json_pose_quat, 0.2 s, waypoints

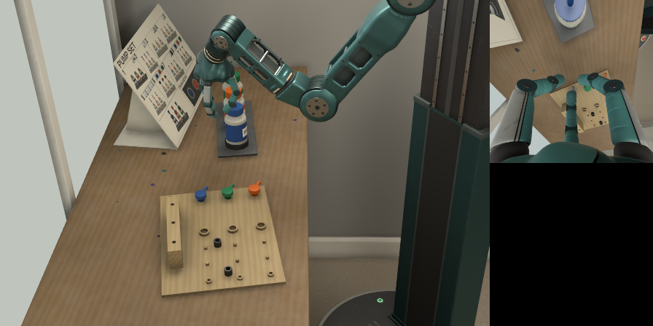R 377 -354 189, -1 0 -100, -15 99 0, 26, tips 0 -21 152, 18 11 153, -18 10 152. Base. Camera 1084 1072 1094, -40 -73 -56, -86 51 -5
{"arm": {"position": [0.377, -0.354, 0.189], "rotation": [0.004, 0.074, -0.997, 0.002], "gripper": 0.026, "thumb": [0.000, -0.021, 0.152], "index": [0.018, 0.011, 0.153], "middle": [-0.018, 0.010, 0.152]}, "base": [0.000, 0.000, 0.000]}

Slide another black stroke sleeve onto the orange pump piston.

{"arm": {"position": [0.404, -0.309, 0.176], "rotation": [0.004, 0.100, -0.995, -0.003], "index": [0.019, 0.010, 0.153], "middle": [-0.018, 0.011, 0.152]}}
